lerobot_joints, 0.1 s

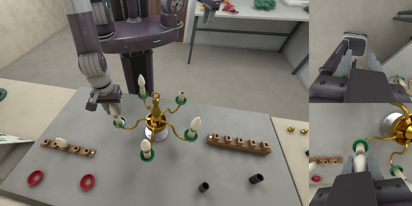R joints 5 25 36 88 4 31 -169, 451 -218 209, 1 4 -100, 34 94 3, 33. L joints 87 -19 37 124 0 38 0, 73 412 330, 0 0 -100, 100 -5 0, 42. Torso joints 828. Base. Camera 846 -160 670, -62 18 -76, 31 95 -3
{"right_j1.pos": 5.5, "right_j2.pos": 24.9, "right_j3.pos": 35.8, "right_j4.pos": 88.2, "right_j5.pos": 4.0, "right_j6.pos": 30.9, "right_j7.pos": -169.1, "right_grip.pos": 35, "left_j1.pos": 86.7, "left_j2.pos": -18.7, "left_j3.pos": 36.7, "left_j4.pos": 124.3, "left_j5.pos": -0.2, "left_j6.pos": 37.9, "left_j7.pos": 0.4, "left_grip.pos": 45, "t1.pos": 828.4, "forward.pos": 0.0, "left.pos": 0.0, "turn_left.pos": 0.0}

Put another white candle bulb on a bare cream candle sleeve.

{"right_j1.pos": 5.4, "right_j2.pos": 25.6, "right_j3.pos": 36.0, "right_j4.pos": 87.9, "right_j5.pos": 4.1, "right_j6.pos": 30.5, "right_j7.pos": -168.7, "right_grip.pos": 30, "left_j1.pos": 86.7, "left_j2.pos": -18.7, "left_j3.pos": 36.7, "left_j4.pos": 124.3, "left_j5.pos": -0.2, "left_j6.pos": 37.9, "left_j7.pos": 0.4, "left_grip.pos": 45, "t1.pos": 828.4, "forward.pos": 0.0, "left.pos": 0.1, "turn_left.pos": 0.0}
